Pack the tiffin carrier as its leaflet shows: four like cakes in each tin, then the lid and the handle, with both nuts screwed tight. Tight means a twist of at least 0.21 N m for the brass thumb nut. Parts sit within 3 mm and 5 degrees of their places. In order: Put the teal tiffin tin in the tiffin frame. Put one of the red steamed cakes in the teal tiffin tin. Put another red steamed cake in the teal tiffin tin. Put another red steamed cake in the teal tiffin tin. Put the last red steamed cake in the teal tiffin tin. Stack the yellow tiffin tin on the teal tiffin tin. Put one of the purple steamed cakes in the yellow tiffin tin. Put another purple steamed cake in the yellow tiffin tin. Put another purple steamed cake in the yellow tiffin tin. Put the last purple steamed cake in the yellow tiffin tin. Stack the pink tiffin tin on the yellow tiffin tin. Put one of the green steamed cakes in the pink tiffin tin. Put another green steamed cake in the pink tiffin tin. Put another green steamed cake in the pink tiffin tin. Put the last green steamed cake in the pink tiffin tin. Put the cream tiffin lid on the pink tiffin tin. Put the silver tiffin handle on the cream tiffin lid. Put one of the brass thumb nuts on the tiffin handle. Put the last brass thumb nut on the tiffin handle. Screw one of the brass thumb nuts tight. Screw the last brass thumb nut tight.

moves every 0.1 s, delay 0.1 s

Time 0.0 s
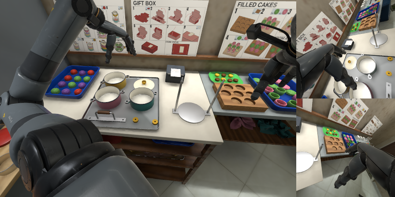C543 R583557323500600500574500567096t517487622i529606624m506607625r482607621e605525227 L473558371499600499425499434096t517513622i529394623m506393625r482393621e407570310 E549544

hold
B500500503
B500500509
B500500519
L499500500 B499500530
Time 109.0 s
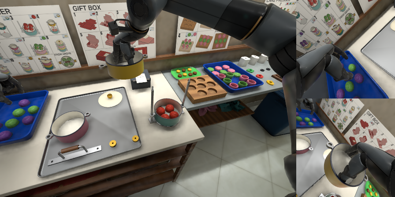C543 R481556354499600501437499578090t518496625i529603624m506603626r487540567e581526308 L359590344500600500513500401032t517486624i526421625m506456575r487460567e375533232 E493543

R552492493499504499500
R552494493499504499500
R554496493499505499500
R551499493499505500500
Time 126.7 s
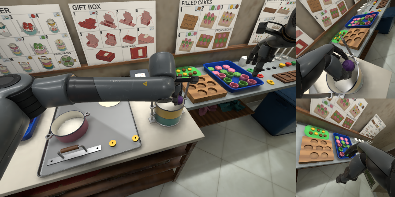C543 R602562360500600500538500592080t517499624i528595625m506595625r487540567e622526253 L530595347518598491470497405023t516481623i526427624m506456568r487459560e426550301 E493543

L499500499
hold
hold
L501511500501500501500
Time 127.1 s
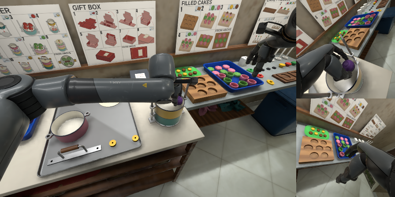C543 R602562360500600500538500592080t517499624i528595625m506595625r487540567e622526254 L530595347518598491470497405023t516481623i526427624m506456568r487459560e426550301 E493543

L502522500
L501525499501500501500
L500522500
L500516500
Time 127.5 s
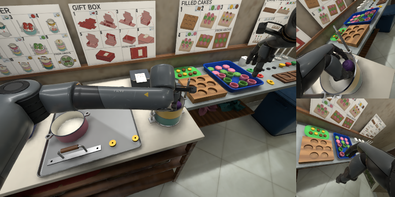C543 R602562360500600500538500592080t517499624i528595625m506595625r487540567e622526253 L531604347517598492470498405023t516481623i526427624m506456568r487459560e427555301 E493543

L500510500e501501500
L500505500e501500500
hold
hold
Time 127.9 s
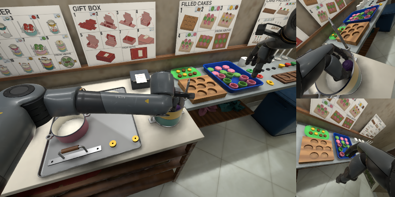C543 R602563360500600500538500592080t517499624i528595625m506595625r487540567e622526253 L531609347517598492470497405023t516481623i526427624m506456568r487459560e427557301 E493543

L499499500
Lt501497500i500503500
Lt500499500i500501500
Lt500501500i500499500
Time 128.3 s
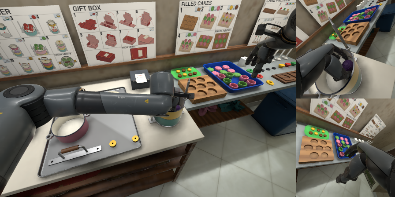C543 R602563360500600500538500592080t517499624i528595625m506595625r487540567e622526253 L531608347517598492470498405023t516481623i526427625m506456568r487459560e427557301 E493543

Lt500501500i500499500
Lt500502500i500498500
Lt500503500i500498500
Li500498500
Li500498500m500500501r500500501
